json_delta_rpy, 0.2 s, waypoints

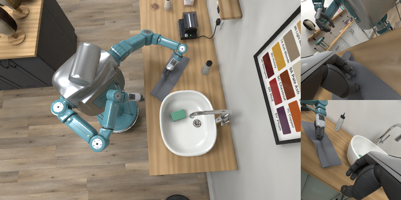R 312 116 1046, -7 12 -99, 76 65 2, 25, tips 15 26 124, 21 66 125, 4 67 125. L 312 458 899, 2 -24 -97, -8 97 -24, 19, tips 16 -32 124, 21 -65 125, 4 -66 125. Camera 671 -85 2260, -22 20 -95, 75 66 -4

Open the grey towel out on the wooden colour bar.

{"right": {"position": {"x": 0.4, "y": 0.1, "z": 0.3}, "rotation": {"roll": 0.2, "pitch": 0.1, "yaw": -0.1}, "thumb": {"thumb_x": 0.1, "thumb_y": -0.1, "thumb_z": -0.1}, "index": {"index_x": 0.0, "index_y": 0.5, "index_z": -0.4}, "middle": {"middle_x": 0.0, "middle_y": 0.4, "middle_z": 0.1}}, "left": {"position": {"x": 0.3, "y": -7.6, "z": -4.2}, "rotation": {"roll": 4.1, "pitch": 0.2, "yaw": 0.3}, "grip": 0.95, "thumb": {"thumb_x": -1.5, "thumb_y": 49.9, "thumb_z": -4.4}, "index": {"index_x": 0.0, "index_y": -28.0, "index_z": 0.1}, "middle": {"middle_x": 0.0, "middle_y": -27.8, "middle_z": 0.1}}}
